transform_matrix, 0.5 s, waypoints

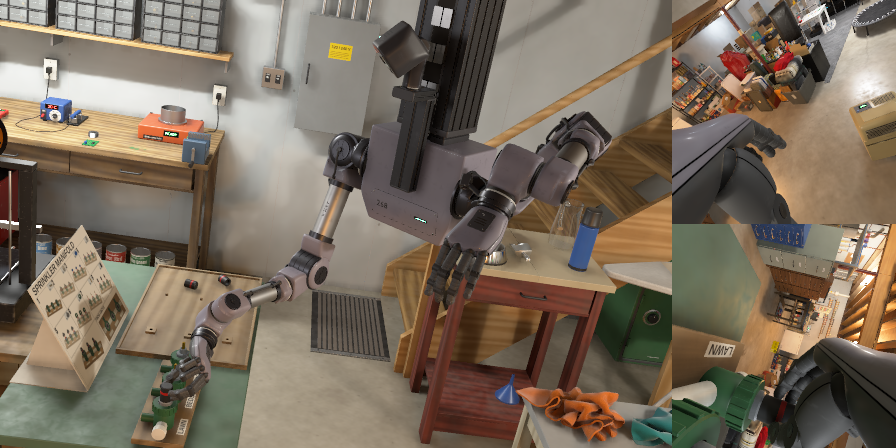R 656 -178 112, 90 -16 -41, 18 98 0, 24, tips 12 27 124, 22 65 125, 5 67 126, -12 43 56, -28 40 51. L 592 425 634, 0 0 -100, -100 0 0, 96, tips 15 12 123, 26 -105 124, 5 -106 125, -16 -106 122, -40 -102 103. Base. Camera 1662 929 1148, -76 -54 -36, -62 77 16
right matrix: -0.407 0.175 0.896 0.656 0.073 0.984 -0.159 -0.178 -0.910 0.001 -0.414 0.112; gripper: 0.024; thumb: 0.012 0.027 0.124; index: 0.022 0.065 0.125; middle: 0.005 0.067 0.126; ring: -0.012 0.043 0.056; little: -0.028 0.040 0.051
left matrix: 0.000 -1.000 0.002 0.592 -1.000 0.000 -0.001 0.425 0.001 -0.002 -1.000 0.634; gripper: 0.096; thumb: 0.015 0.012 0.123; index: 0.026 -0.105 0.124; middle: 0.005 -0.106 0.125; ring: -0.016 -0.106 0.122; little: -0.040 -0.102 0.103
base: 0.000 0.000 0.000

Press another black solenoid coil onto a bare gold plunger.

right matrix: -0.406 0.176 0.897 0.656 0.072 0.984 -0.160 -0.178 -0.911 0.000 -0.413 0.113; gripper: 0.043; thumb: 0.014 0.017 0.124; index: 0.023 0.076 0.125; middle: 0.005 0.076 0.126; ring: -0.012 0.040 0.065; little: -0.028 0.038 0.058
